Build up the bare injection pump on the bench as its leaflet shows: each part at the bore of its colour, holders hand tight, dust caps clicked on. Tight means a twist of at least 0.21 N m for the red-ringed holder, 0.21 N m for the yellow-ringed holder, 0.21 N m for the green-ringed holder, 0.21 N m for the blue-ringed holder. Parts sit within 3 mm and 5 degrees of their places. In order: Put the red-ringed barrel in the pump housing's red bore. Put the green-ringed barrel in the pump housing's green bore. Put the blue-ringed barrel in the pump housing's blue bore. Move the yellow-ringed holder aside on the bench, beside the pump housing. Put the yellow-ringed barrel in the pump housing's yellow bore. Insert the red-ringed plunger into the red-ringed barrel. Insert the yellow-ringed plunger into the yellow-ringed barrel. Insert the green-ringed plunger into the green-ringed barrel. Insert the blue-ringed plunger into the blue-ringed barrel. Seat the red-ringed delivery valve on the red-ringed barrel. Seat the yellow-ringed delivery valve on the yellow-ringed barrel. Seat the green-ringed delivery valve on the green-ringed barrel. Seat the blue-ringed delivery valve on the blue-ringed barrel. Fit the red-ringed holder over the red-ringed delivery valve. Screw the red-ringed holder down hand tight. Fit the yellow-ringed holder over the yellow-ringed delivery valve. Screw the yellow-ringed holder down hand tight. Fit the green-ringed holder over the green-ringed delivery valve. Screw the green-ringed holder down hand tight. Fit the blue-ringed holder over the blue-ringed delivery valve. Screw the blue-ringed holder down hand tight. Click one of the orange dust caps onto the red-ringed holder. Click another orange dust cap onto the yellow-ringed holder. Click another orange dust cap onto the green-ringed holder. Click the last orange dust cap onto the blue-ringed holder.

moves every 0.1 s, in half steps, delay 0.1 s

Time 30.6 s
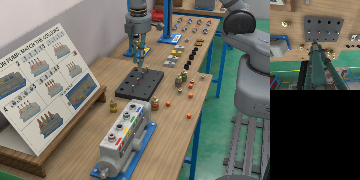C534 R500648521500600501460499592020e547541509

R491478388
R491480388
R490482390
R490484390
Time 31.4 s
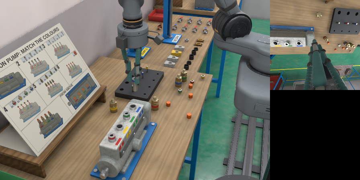C534 R494640470500600501460499592020e544536481

R493498419
R495502443
R497504461
R498504480
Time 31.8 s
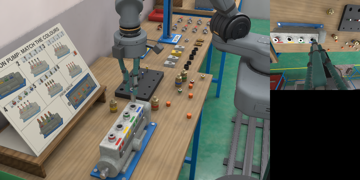C534 R493641456500600501460500592020e542538474

R500500494
hold
hold
R500508500
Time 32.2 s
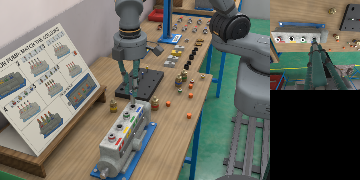C534 R493641456500600500460500592020e541538473

R500514500
R500518500
R498516499
R500510500
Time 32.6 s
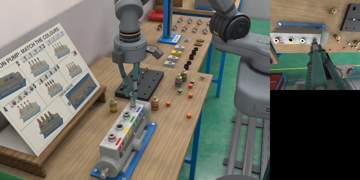C534 R493644456500600500460500592020e540539473

hold
hold
hold
R500516500
R500532500
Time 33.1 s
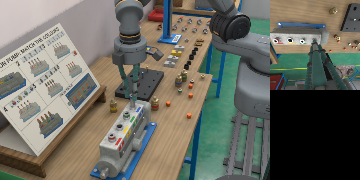C534 R493644456500600500460500592020e540539473

R500536500
R500530500
R500522500
R500516500
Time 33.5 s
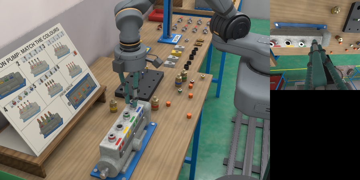C534 R493652456500600500460500592020e536542472

hold
hold
hold
R500502500500500500515
R500502500500500500511
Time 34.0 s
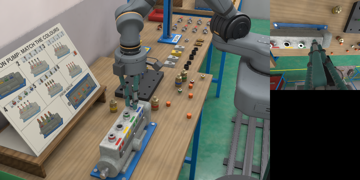C534 R493653455500600500460500592020e536542471

hold
hold
hold
hold
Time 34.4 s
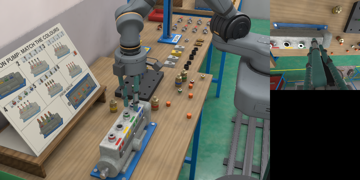C534 R493654455500600500460500591031e536542471

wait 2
R499474502
R497452509500500500510
R486454529500504500500
R473474548500506500500
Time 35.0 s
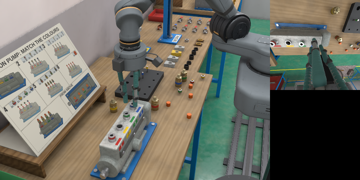C534 R492647457500600500460500592035e539540474

R460504566500508500500
R456530578500510500500
R456546578500510500500
R457552574500510500500
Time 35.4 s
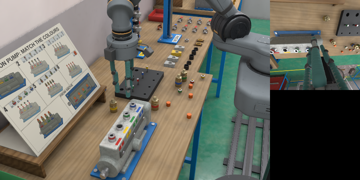C534 R485648470500600500465500594041e534542479

R458558570500510500500
R460560566501510503500
R465554556501510503500
R473544546501508503500
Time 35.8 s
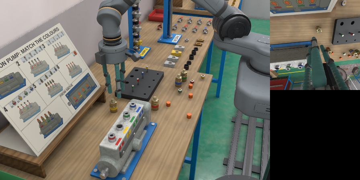C534 R476662487501600500473500596041e522554488

R480534533
R485526524
R491514514
hold
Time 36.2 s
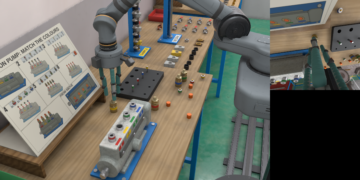C534 R472669494500600500476500597041e519559491

hold
hold
R500504500500514500500
R500508500500528500500
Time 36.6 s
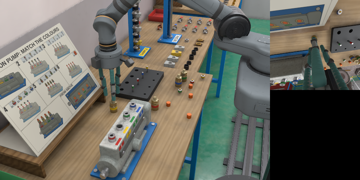C534 R472669494500600500476500597041e519559491

R501508498500534500500
R501506498500534500500
R500506500500534500500
R500508500500532500500
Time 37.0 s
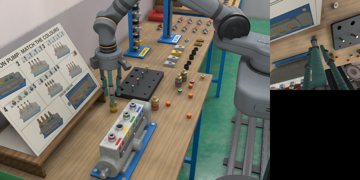C534 R472671494500600500498500600041e518560491

R500518500500524500500
R500530500500516500500
R498534499
R498530499
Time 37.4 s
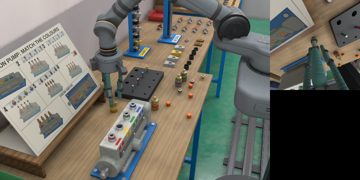C534 R472676494501600500518500598041e516563491

R500520500
R500510500
R500504500
hold
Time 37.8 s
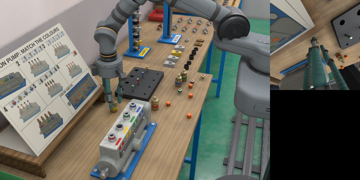C534 R472679494500600500518500598041e515565491

hold
R502500501500502500477
hold
hold
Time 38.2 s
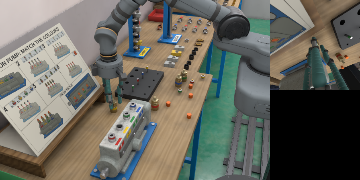C534 R472680494500600500519500598038e515565491

hold
hold
hold
hold
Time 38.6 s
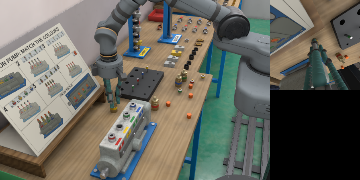C534 R472680494500600500519500598026e515565491

hold
hold
hold
R498484493
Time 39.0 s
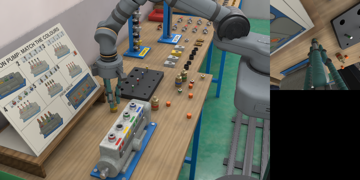C534 R472680494500600500519500598026e515565491

R495468479
R486466449
R479478422
R472490405
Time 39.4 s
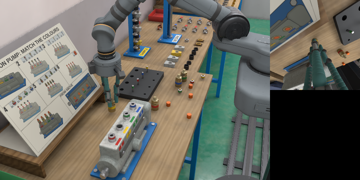C534 R470674487500600500519500598026e515562488

R473496403
R474500406
R476504411e487526447
R479504422e489524454
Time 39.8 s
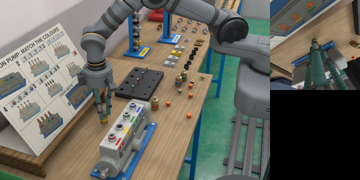C534 R464673466501600500519499598026e511564474

R482504438
R487502453
R490504469
R495512483499498502500
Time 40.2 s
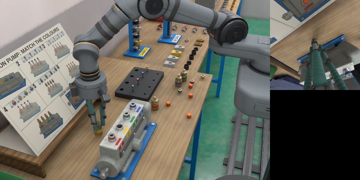C534 R460675453501600500519499598026e508569464

R498520495
R500522500
R502520501
R500510500
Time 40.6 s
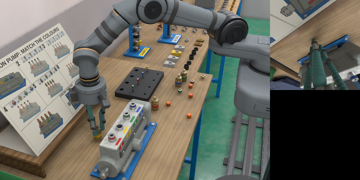C534 R459679452500600500518500598026e508572463

hold
R500500500
hold
R500500500500500500515
R500500500500500500512
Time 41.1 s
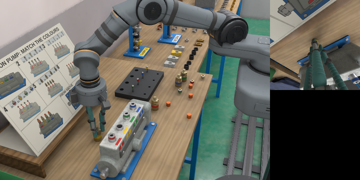C534 R459680452500600500518500598027e507572463

hold
hold
hold
hold
R500472500
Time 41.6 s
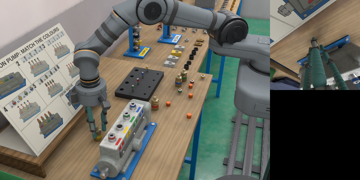C534 R459680452500600500518500598038e507572463

R501442503499500502490
R507430517495492513500
R516438533488488523500
R521454542476504519500
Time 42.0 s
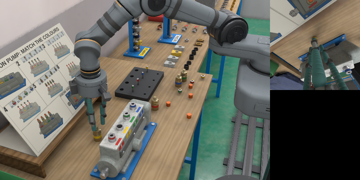C534 R460670453495600499516502599031e512564466

R521470542467522510500
R516486533466532501500
R515494529467536497500
R514498526466538494500
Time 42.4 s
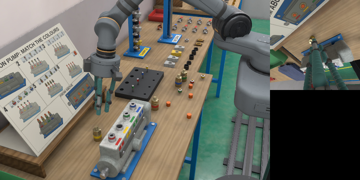C534 R464663462484597481526523594028e523555482

R513500528466540494500
R512502526468540495500
R510504525470540494500
R509506522470542494500
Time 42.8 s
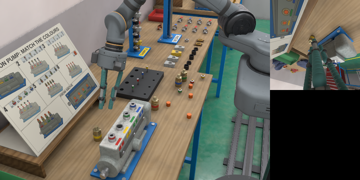C534 R468663468477590463555544571028e529556496

R509506522470540494500
R509506522471540492500
R507506522471540492500
R506508519471540492500
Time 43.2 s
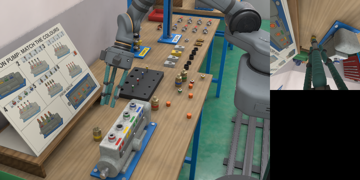C534 R469664472469583453573552545028e532558503

R506508519470540494500
R506508519470540494500
R505508521473540493500
R503510520473542493500
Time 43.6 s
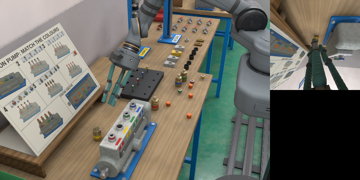C534 R471665476458574447584554509028e536563510

R503510520474542495500
R503512520476542496500e526524509
R503512522477544494500e528522504
R501512522479546495500
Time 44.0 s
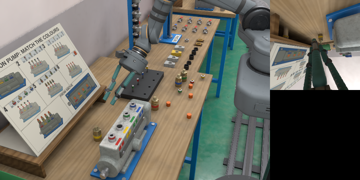C534 R472668481444566449583548472028e541567513

R500514523482546498500
R500516525485546499500
R499518527488548498500
R496520528491550501500
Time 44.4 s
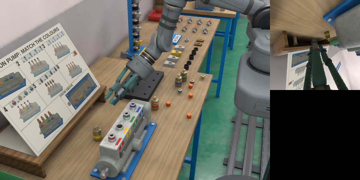C534 R472671487429560464566539436028e547572509

R496522528496548505500
R496518522500536506500
R497512516502524507500
R495510513502520507500
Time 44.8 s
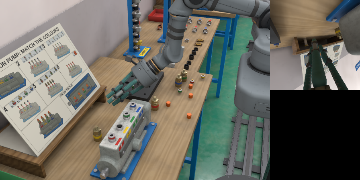C534 R471675492419557485542539418028e548577502

R494512511500518506500
R495510509500518506500
R491512514502522511500
R488514517506528519500
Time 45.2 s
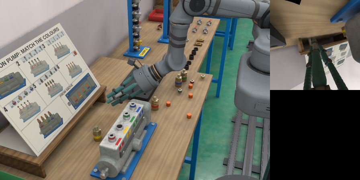C534 R471677494416553495530540414028e547580498

R484516516507526517500
R490506509506518513500e412546443
hold
hold
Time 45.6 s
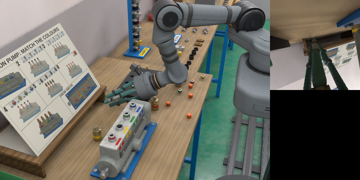C534 R469680497411544510513546412028e522589487

hold
hold
hold
R501500496
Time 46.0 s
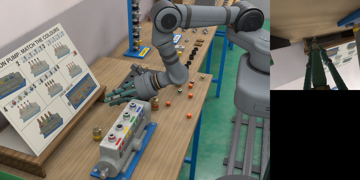C534 R469680497411544510512546412028e522589486

hold
R499500497
hold
hold
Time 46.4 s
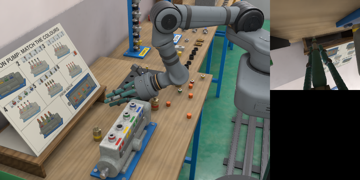C534 R469679496411544510512546412028e522589486

R489502502499502502500e490506499
R480504503501504504500e481516493
R475506504502504507500e479522493
R477508505502502507500e484526498
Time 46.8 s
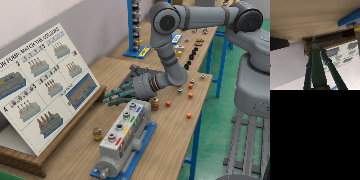C534 R466680497410542512510546412028e520591485

R477508505501502509500
R476508502502500511500
R477508500502500513500
R480508502500500511500e490536505
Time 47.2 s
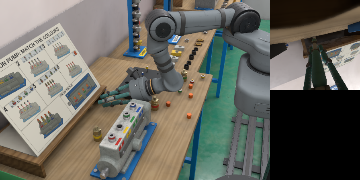C534 R461682498407535513506548413028e518599485

R484506503501500509500e483526505
R485504501
R491502501
hold
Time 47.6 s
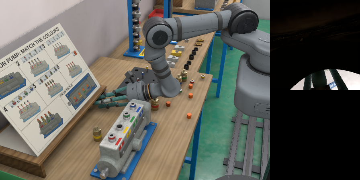C534 R457683498405530513503549413028e516603486

hold
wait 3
R502500501
R501500503
hold
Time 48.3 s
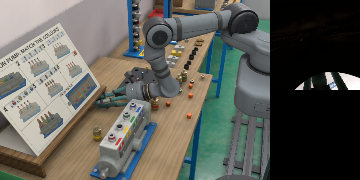C534 R457683498405530514503549413028e516603486

hold
hold
R496500499499500502500
R492500499
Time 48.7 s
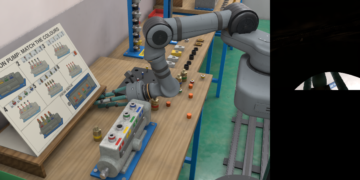C534 R457683499405529513503549413028e516603486

R489500500501500503500e489504500
R487500500e483506500
R487502500e485502501
R489500500e489500502
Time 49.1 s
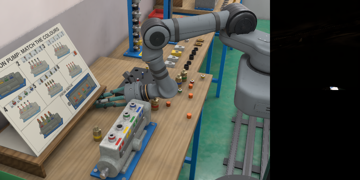C534 R455683499405528514502549413028e514604486

R490500503e492500504
R491498501e490498503
R494500500e489500502
R494500500
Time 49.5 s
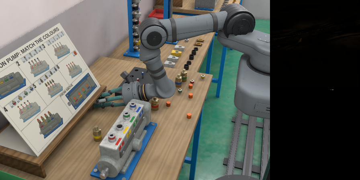C534 R452683499405528513502549413028e511604487

hold
hold
hold
hold
hold
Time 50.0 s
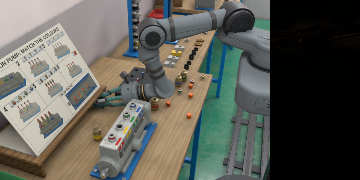C534 R452683499405528514502549413028e511604487

R498500499500500500493
hold
hold
hold
hold
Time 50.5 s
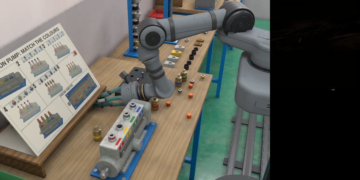C534 R452683499405528514502549413025e511604487

hold
R507500498
R514498496
R516498497
R515498499
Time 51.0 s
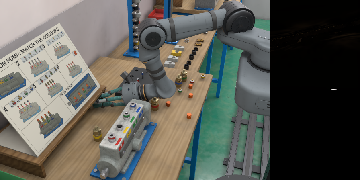C534 R453683499405528514502549413024e511604487

R516500497
R516498497500500500500
R515496499499500497500e494498498
R515496499499500496500
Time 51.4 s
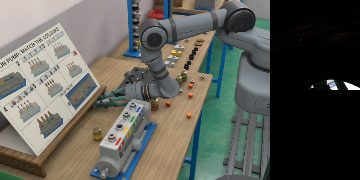C534 R457683498405528514502549413024e512604486

R524494498499500491500
R536488496498500487500
R542488494499496485500
R542488489498492487500
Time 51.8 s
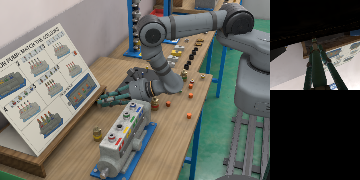C534 R464681497408537513507548412024e511597485

R536488483499482491500
R526488473499470496500
R513490469499464497500
R504492465500462500500
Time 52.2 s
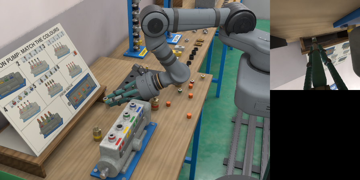C534 R470678493410543498523546414024e515591494

R497496465499462502500
R491498465499462504500
R489500466498462506500
R486502467498464506500
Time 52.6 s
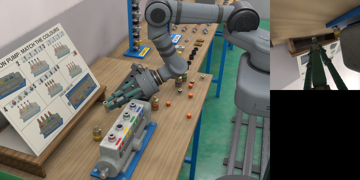C534 R469677485413541474545546424024e518590507

R482506468495466509500
R481508470494468511500
R483512477494474511500
R485514482494482511500
